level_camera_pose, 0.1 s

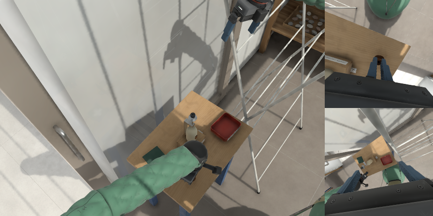R 211 642 693, -26 97 -3, 83 24 51, 110. L 51 1037 352, 0 100 -1, -54 -1 -84, 11. Camera 1100, -5 84 54, 100 6 0
R553661423474597497583524551110 L513759338500600499446499416011

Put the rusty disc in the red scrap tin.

L526759339500600499446499416008
